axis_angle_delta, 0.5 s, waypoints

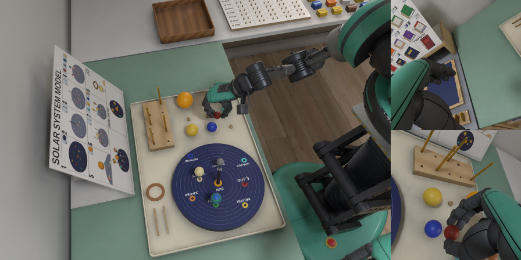R 466 -283 90, -1 0 -100, 79 -61 -1, 19, tips 14 28 124, 24 62 126, 6 63 125, -10 41 61, -22 40 55. L 404 252 320, 0 0 -100, -100 -1 0, 96, tips 15 12 123, 21 -106 124, 4 -106 125, -12 -107 122, -28 -104 102. Base. Camera 717 257 911, -17 -52 -84, -94 34 -2

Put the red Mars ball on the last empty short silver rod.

right position: -0.1 8.3 1.6; rotation: 0.02 0.00 1.00 22.5; gripper: 0.5; thumb: 0.2 0.6 -0.1; index: 0.0 -0.5 -0.1; middle: 0.0 -0.1 0.0; ring: 0.0 0.1 -0.2; little: 0.0 0.1 -0.2
left position: 0.0 0.0 0.0; rotation: 0.36 0.10 -0.93 0.7
base: 0.0 0.0 0.0
